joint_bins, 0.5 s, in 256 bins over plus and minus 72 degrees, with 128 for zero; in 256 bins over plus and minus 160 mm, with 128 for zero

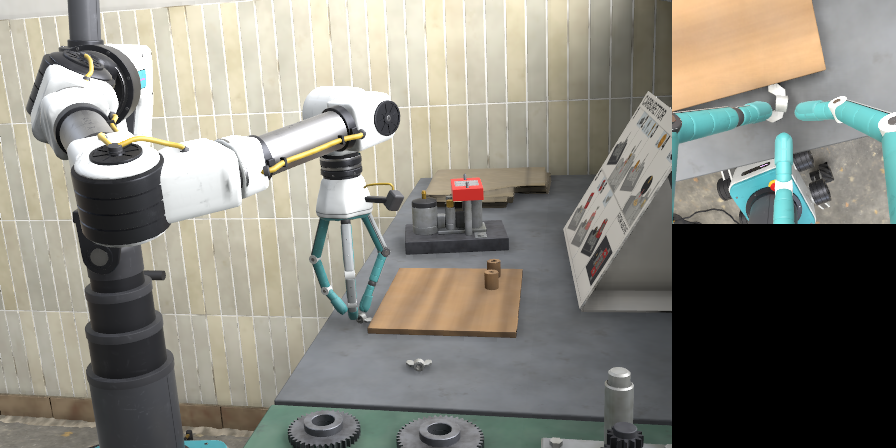R joints 67 64 -62 113 -101 96 11, 456 -258 23, 1 0 -100, -82 -57 -1, 22, tips 0 -18 199, 15 9 199, -14 8 199. Torso joints 274. Base. Camera 555 -1408 468, -10 96 -26, 99 8 -7

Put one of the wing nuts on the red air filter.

134 119 124 122 125 141 116 50 128 124 128 132 130 128 124 131 128 128 128 128 128
